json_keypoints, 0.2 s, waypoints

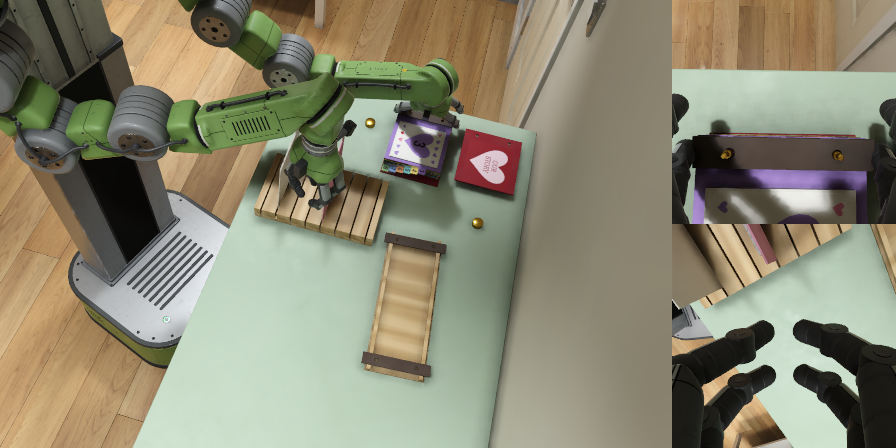R 504 71 230, -5 1 -100, 99 -11 -5, 12, tips 19 -14 146, 18 14 146, -18 14 146, -18 -14 146. L 514 535 49, -16 47 -87, 95 33 0, 126, tips 19 74 146, 18 -74 146, -18 -74 146, -18 74 146. Base. Camera 884 -482 1219, -26 45 -85, 81 58 6
{"right": {"points": [510.2, 69.8, 350.1, 488.1, 72.5, 231.1, 520.0, 69.1, 229.4], "thumb": [18.5, -13.7, 146.1], "index": [18.4, 14.3, 146.4], "middle": [-18.4, 14.4, 146.4], "ring": [-18.4, -14.3, 146.4]}, "left": {"points": [534.0, 478.1, 153.5, 583.2, 558.4, 49.3, 445.1, 510.7, 49.7], "thumb": [18.5, 74.2, 146.0], "index": [18.4, -74.0, 145.9], "middle": [-18.4, -73.7, 146.0], "ring": [-18.4, 74.1, 146.0]}, "base": [0.0, 0.0, 0.000]}

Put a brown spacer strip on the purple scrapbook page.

{"right": {"points": [510.1, 70.0, 350.1, 487.8, 72.7, 231.1, 520.0, 69.3, 229.4], "thumb": [18.5, -13.4, 146.5], "index": [18.4, 14.4, 146.5], "middle": [-18.4, 14.2, 146.8], "ring": [-18.4, -14.2, 146.8]}, "left": {"points": [533.5, 477.4, 149.3, 582.9, 557.7, 45.1, 444.8, 510.1, 45.3], "thumb": [18.5, 88.3, 137.8], "index": [18.4, -87.9, 138.3], "middle": [-18.4, -69.5, 146.0], "ring": [-18.4, 71.6, 145.3]}, "base": [0.2, -0.1, 0.000]}
